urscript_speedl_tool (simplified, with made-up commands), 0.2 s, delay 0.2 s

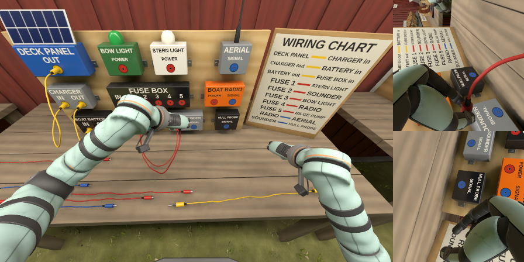R 295 409 318, 50 71 50, -71 0 71, 12, tips 13 22 104, 13 57 105, 5 37 63. L -58 335 369, -10 75 66, -99 0 -14, 3, tips 13 -27 104, 13 -48 105, 6 -38 53. Base. Head 0 36. Camera 561, 0 70 72, 100 0 0

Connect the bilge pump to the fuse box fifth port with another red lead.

right: speedl(in_tool([0.000, 0.000, 0.000, 0.00, 0.00, 0.00]), a=5)
right: rq_move(218)
right: set_thumb([0.000, 0.000, 0.000])
right: set_index([0.000, 0.000, 0.000])
right: set_middle([0.000, 0.000, 0.000])
left: speedl(in_tool([-0.104, -0.004, 0.093, 0.11, 0.03, 0.14]), a=5)
left: rq_move(255)
left: set_thumb([0.000, 0.000, 0.000])
left: set_index([0.000, 0.000, 0.000])
left: set_middle([0.000, 0.000, 0.000])
set_base([0.000, 0.000, 0.00])
set_head([0.00, 0.00])
